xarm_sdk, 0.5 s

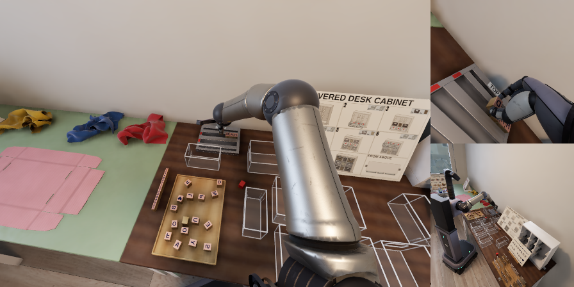R 645 -246 57, 3 -1 -100, 89 -46 3, 10, tips 13 23 104, 13 53 105, 5 38 53, -9 36 47. Base. Head -20 49. Camera 125 -28 611, 62 -22 -76, -34 -94 0
arm.set_servo_cartesian([645.1, -245.9, 57.2, 178.2, -0.2, 62.5])
arm.set_gripper_position(102)
arm.move_thumb(12.6, 23.1, 104.1)
arm.move_index(12.8, 52.9, 104.7)
arm.move_middle(5.5, 37.8, 53.1)
arm.move_ring(-8.5, 35.6, 46.8)
base.move(0.0, 0.0, 0.0)
head.move(-20.0, 49.0)

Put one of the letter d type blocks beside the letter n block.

arm.set_servo_cartesian([645.3, -246.6, 46.3, 177.9, -0.2, 62.0])
arm.set_gripper_position(0)
arm.move_thumb(13.5, 33.7, 101.4)
arm.move_index(14.0, 43.1, 101.7)
arm.move_middle(5.5, 37.8, 53.0)
arm.move_ring(-8.5, 35.7, 46.7)
base.move(0.0, 0.1, 0.0)
head.move(-19.8, 49.0)
